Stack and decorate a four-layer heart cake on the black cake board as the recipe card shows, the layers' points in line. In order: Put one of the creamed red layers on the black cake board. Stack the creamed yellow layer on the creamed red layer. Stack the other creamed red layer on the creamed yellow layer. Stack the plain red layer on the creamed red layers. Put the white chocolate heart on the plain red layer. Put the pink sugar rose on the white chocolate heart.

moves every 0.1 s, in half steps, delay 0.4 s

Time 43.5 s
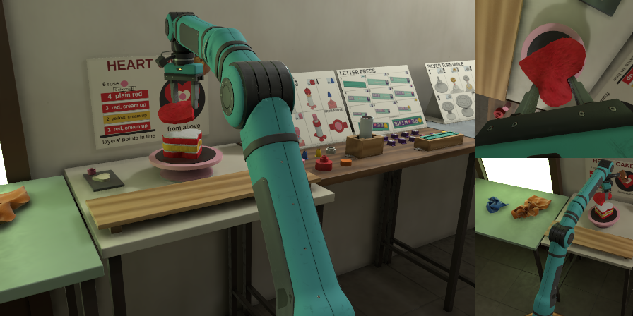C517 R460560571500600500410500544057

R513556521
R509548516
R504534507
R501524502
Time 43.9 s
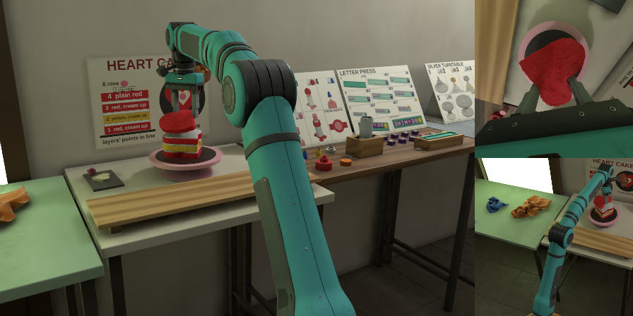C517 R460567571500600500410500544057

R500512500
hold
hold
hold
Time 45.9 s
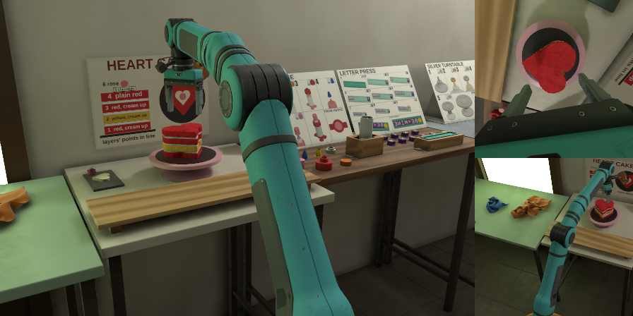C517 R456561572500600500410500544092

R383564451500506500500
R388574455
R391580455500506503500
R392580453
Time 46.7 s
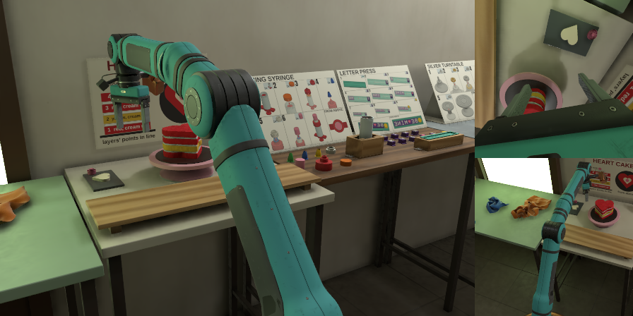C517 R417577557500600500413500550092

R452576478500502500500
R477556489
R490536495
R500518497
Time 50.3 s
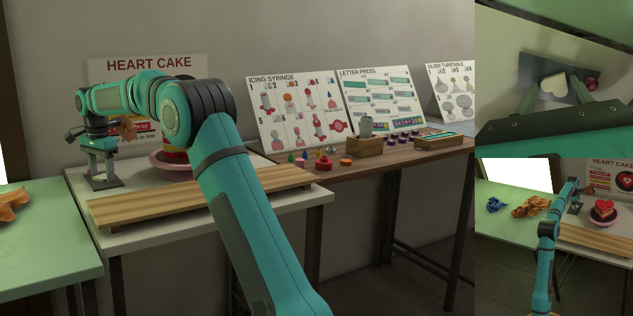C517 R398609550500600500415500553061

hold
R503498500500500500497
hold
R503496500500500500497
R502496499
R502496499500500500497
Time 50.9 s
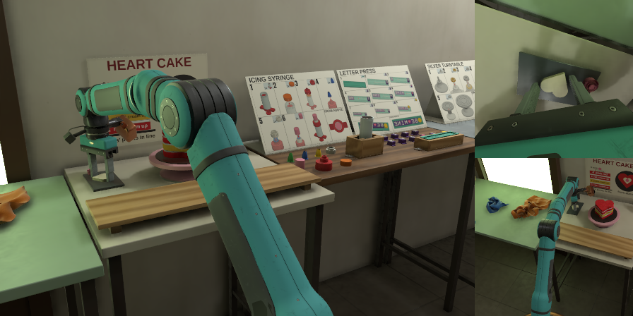C517 R398609550500600500415500553058

hold
R502498499500500500497
hold
hold
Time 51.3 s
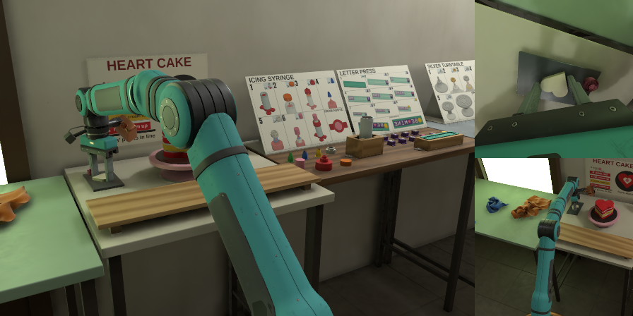C517 R398609550500600500415500553049

R506492500500496500500
R514482504500490500500
R529460509500476500500
R547434514498460501500
R565412520498444501500
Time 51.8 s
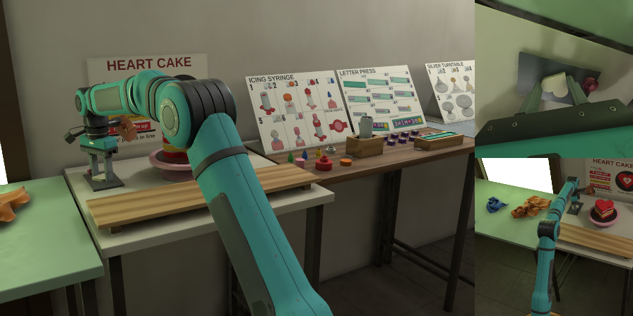C517 R398609550500600500415500553048

R578398525500432500500
R586392528500424500500
R589390528500420500500
R590390530500418500500
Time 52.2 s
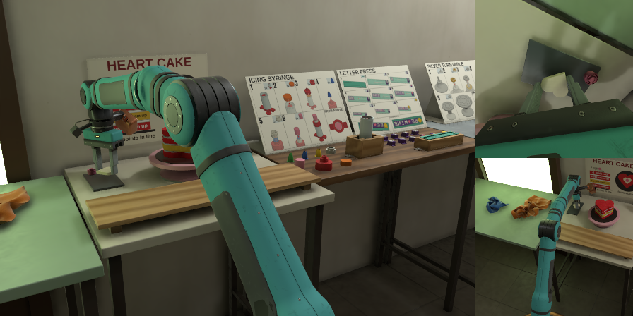C517 R405600552500600500406500535048

R593394530500418500500
R593408530500416500500
R596426530500416500500
R596450530500414500500
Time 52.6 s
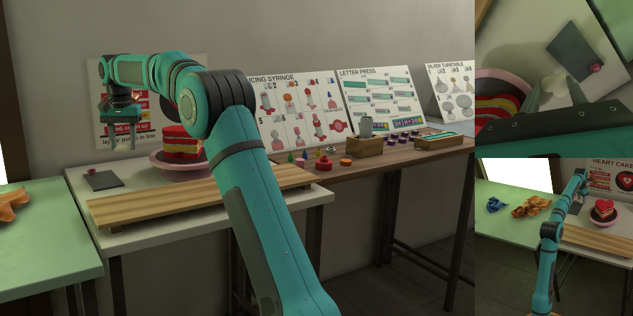C517 R417585556500600500400500497048

R594472532500414500500
R594488532500414500500
R594496532500414500500
R590498530500418500500
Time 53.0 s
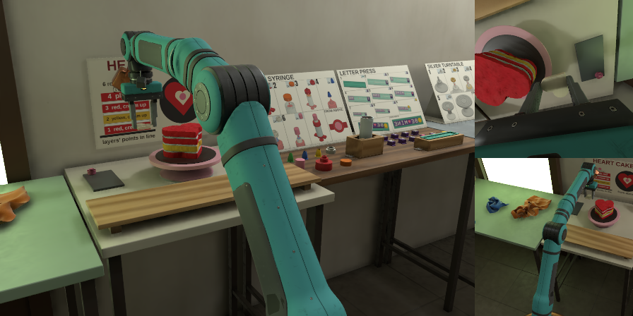C517 R434570562500600500417500445048

R583498525500426500500
R565498520500440500500
R549496513500456500500
R528496507500474500500
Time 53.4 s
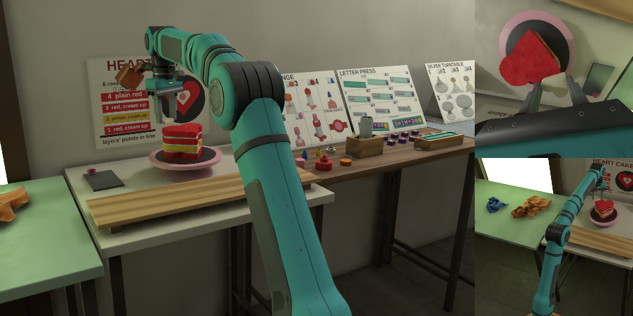C517 R448568567500600500448500414048

hold
R506498500
hold
hold
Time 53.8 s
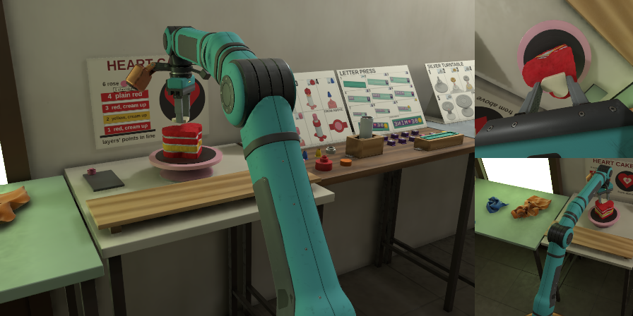C517 R459569571499600500482500402048

hold
R500496497500498500500
hold
hold
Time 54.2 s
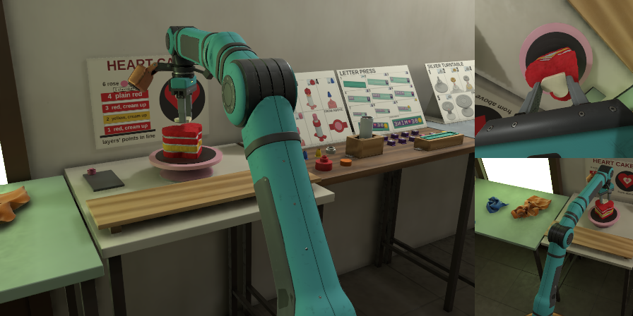C517 R460569571500600500483500401048

hold
hold
hold
R497498497
hold
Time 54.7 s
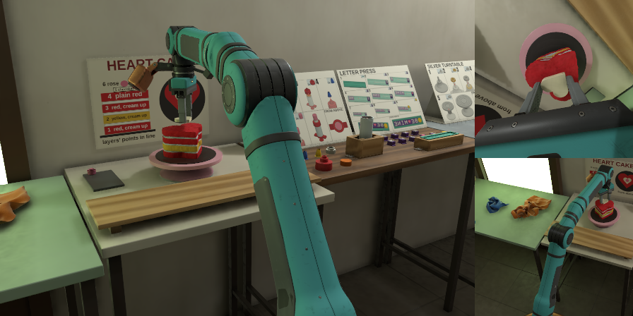C517 R460569571500600500484500401048

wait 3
R500502497500502500500
R500510497500506500500
R500518497500508500500
R500522497
R500518497500504500500
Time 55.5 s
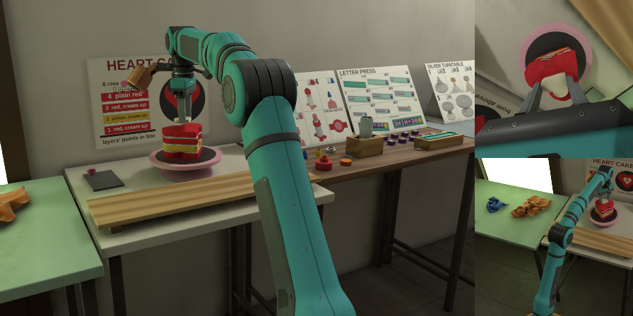C517 R460569571500600500484500401048

R500514497
R500506497
hold
hold
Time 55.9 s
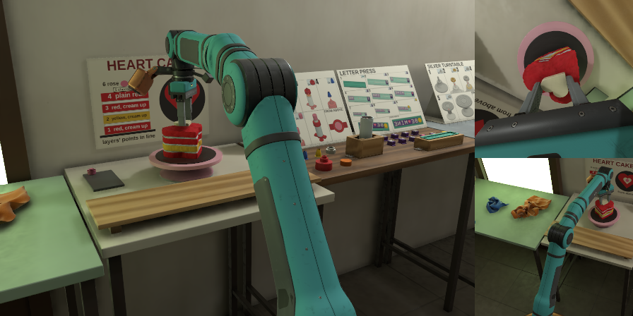C517 R460572571500600500480500402048

R500498497502500499509
hold
hold
R500496497500500500500
hold
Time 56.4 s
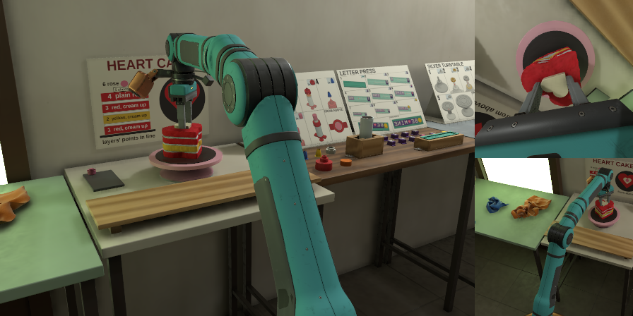C517 R460574571500600500480500402048

R502486499
R499476498
R486460496500496500500
R468454494500492500500
R441462491500484500500
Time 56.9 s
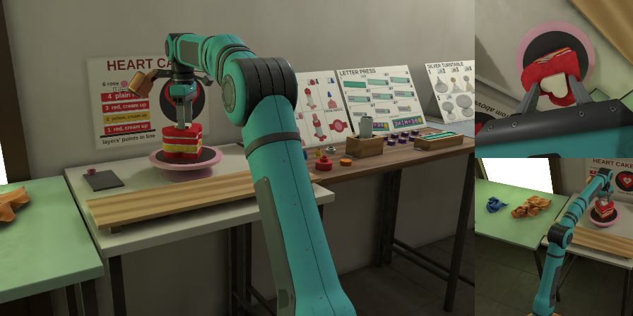C517 R460573570500600500480500402057

R417478488500478500500
R393500485500470500500
R378516482500466500500
R374530481500464500500
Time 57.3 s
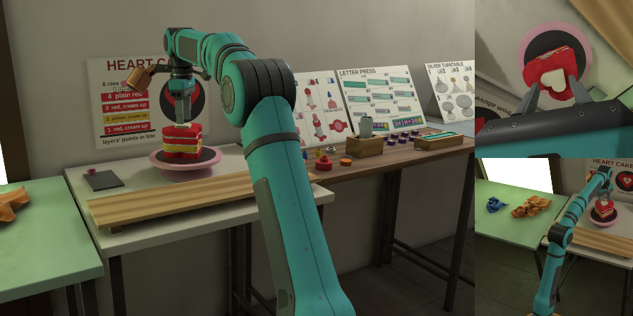C517 R457568570500600500482500402057

R374540481500466500500
R377550481500466500500
R378554482500466500500
R379558484498466501500
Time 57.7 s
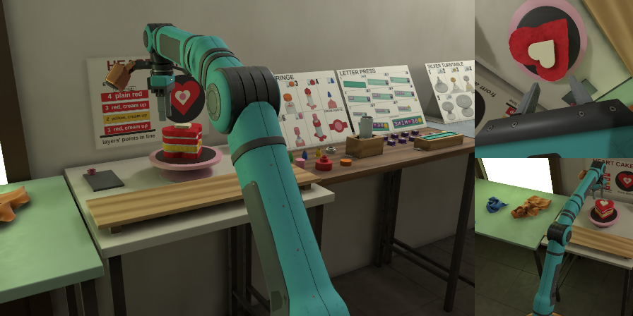C517 R439568568500600500499500400057

R381560482500468503500
R381560482500468503500
R383560483501468502500
R393560485500470500500
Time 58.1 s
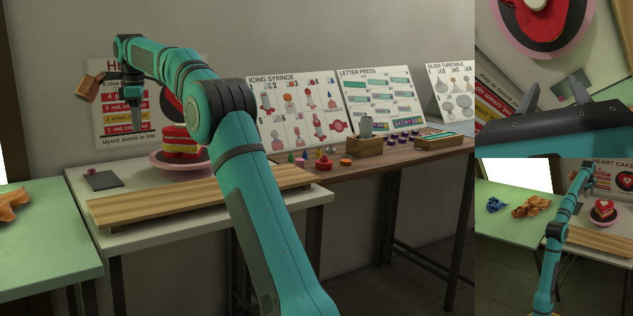C517 R419576566501600500519500402057

R406562487500474500500
R433558490500480500500
R455550491
R478536496500494503500
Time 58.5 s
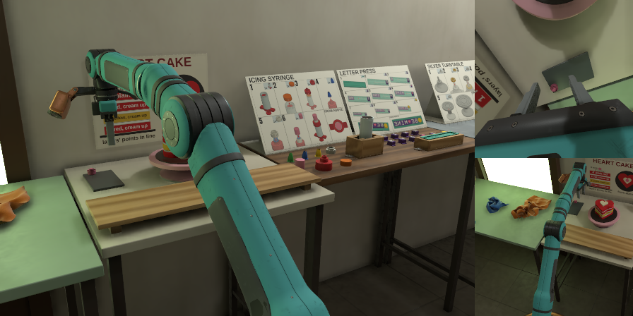C517 R401585564500600500535500406057

R493522498
hold
R503502500500500500500
R502498499
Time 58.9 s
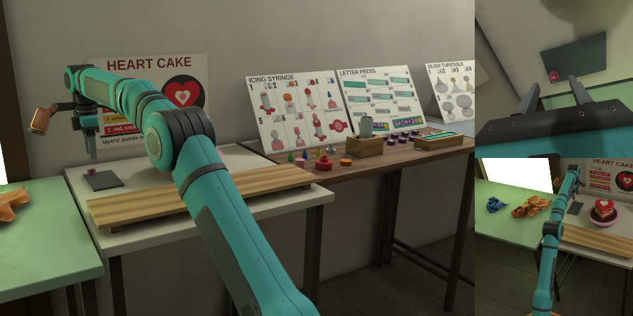C517 R387596562501600500547500412057

hold
hold
hold
hold
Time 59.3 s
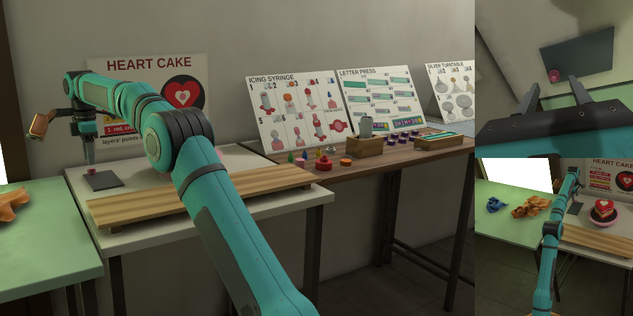C517 R386599562500600500548500412057

hold
hold
R506496500
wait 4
R503510500500500500481
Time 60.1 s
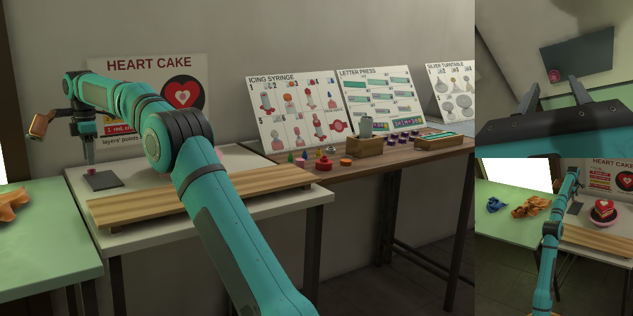C517 R386599562500600500548500412057

R504522499
R504538499
R503544497
R502538499
R502528499
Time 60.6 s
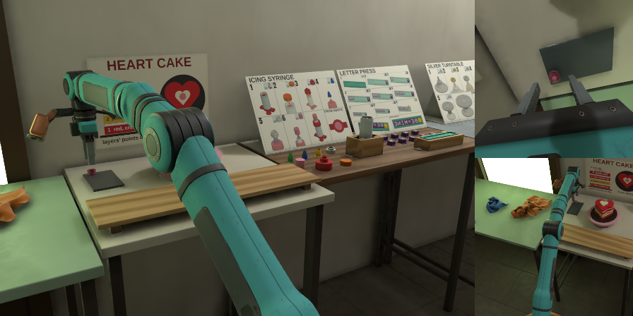C517 R386600562500600500548500412041

R502514499
hold
hold
hold
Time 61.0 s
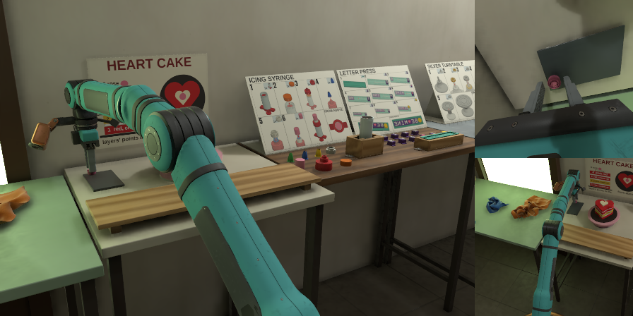C517 R386607562500600500548500412038

R503498500500500500497
hold
R503498500500500500497
hold
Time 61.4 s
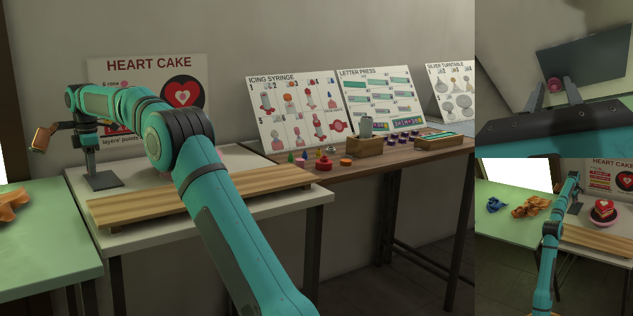C517 R386609562500600500548500412038

R503496497500500500497
hold
R502496499500500500497
hold
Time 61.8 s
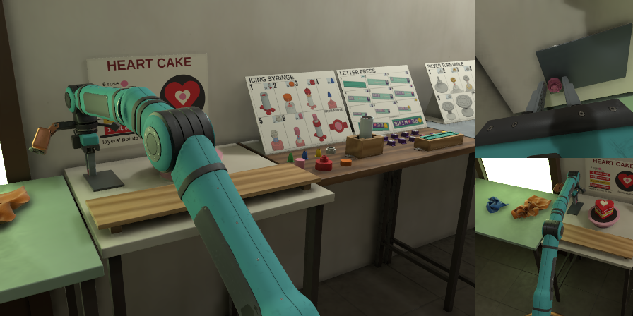C517 R386609562500600500548500412032

R503496500501500502497
hold
R504496499501500502497
hold
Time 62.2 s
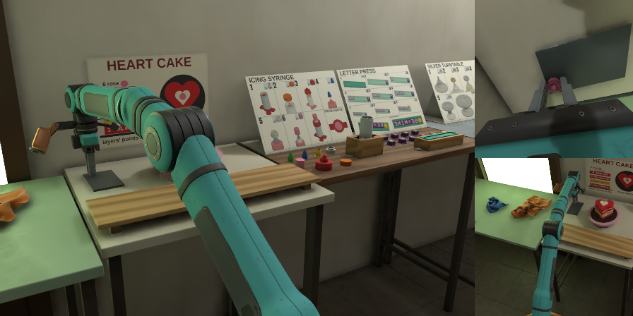C517 R386609562501600500548500412026

hold
R513486499
R528472502500500500497
R555448505
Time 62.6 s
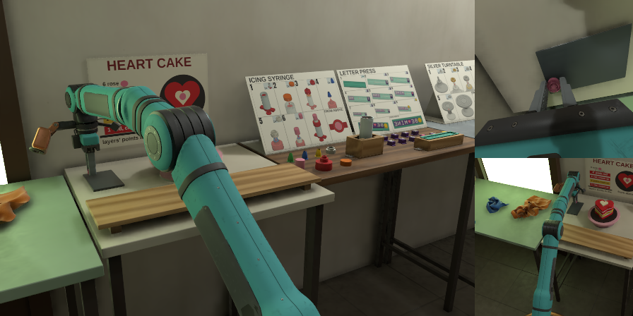C517 R387609562500600500548500412023

R579426508
R597412510
R608404511
R613406513
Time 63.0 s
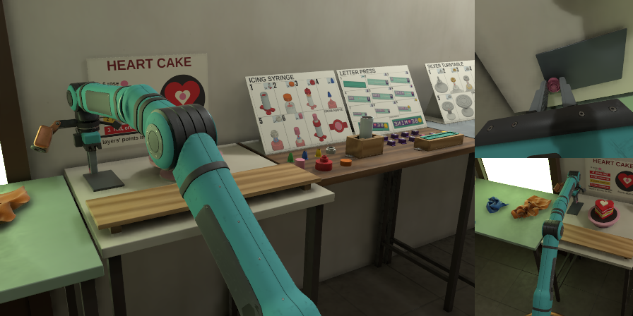C517 R390606562500600500548500412023

R614406512
R614404512
R614404509
R618408510
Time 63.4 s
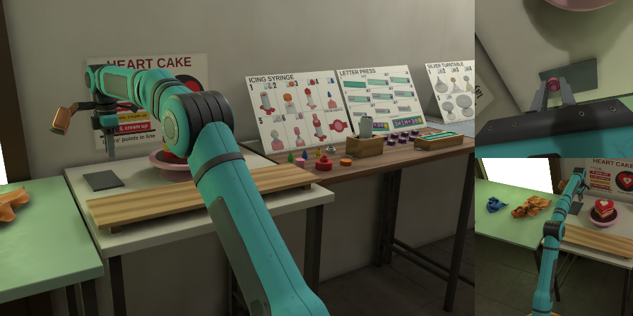C517 R404593564500600500548500412022

R621416511
R629434514
R632452514499500498500
R628472512
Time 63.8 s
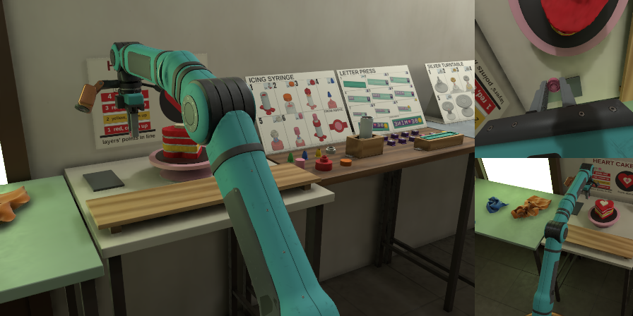C517 R425576566500600500548500412022

R614486512
R587494508
R559498504
R533498501
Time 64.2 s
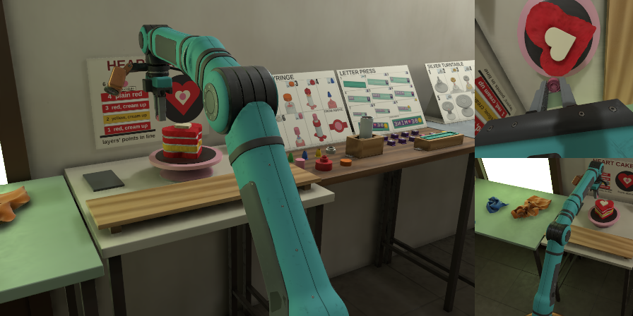C517 R447567568500600500548500412022

hold
hold
hold
hold
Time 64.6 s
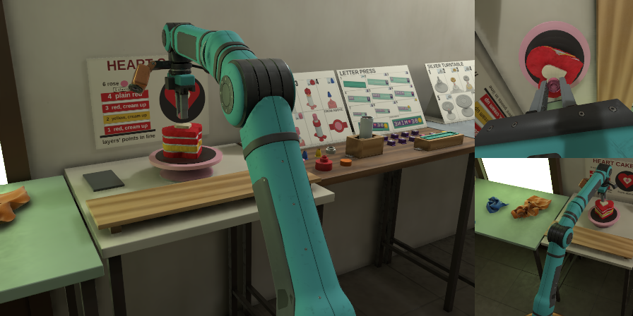C517 R459566570500600500548500412022

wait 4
R497498497
hold
hold
hold
R500496497
hold
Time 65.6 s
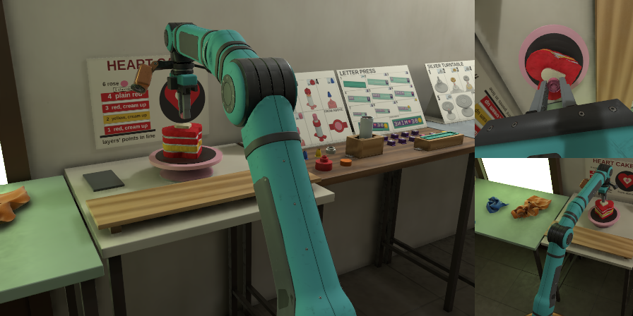C517 R459566570500600500548500412022

hold
R500504497
R500510497
R500518497
R500520497
R500518497
R500514497
